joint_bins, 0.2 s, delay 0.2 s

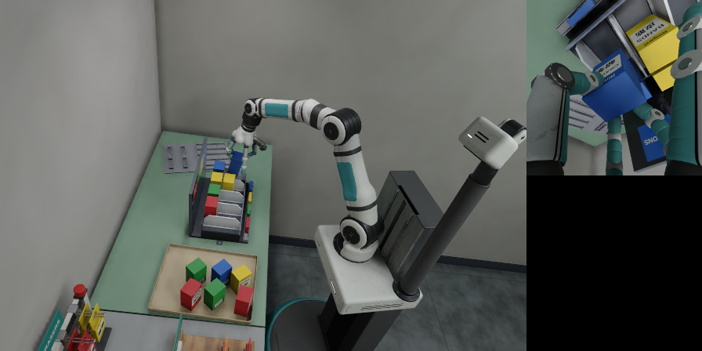R joints 57 27 88 10 58 -50, 424 -492 215, 19 -3 -98, 96 -20 19, 46, tips 0 -32 146, 99 -32 141, 19 24 146, -17 24 147, -89 -29 145. Torso joints 683. Base. Camera 654 774 1228, -21 -73 -65, -98 16 13

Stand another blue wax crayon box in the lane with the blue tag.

127 132 130 129 122 128 49 128 126 128 128 128 128 129 130 129 127 128 128 128 128 128 128 128 128 128
